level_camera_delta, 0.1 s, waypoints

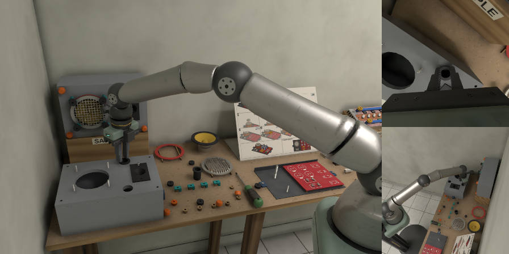R -213 530 816, -5 100 3, 57 0 82, 20. Base. Camera 670, 2 45 89, 100 -4 0

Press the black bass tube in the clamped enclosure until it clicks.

R500515500500500499500 B500500500
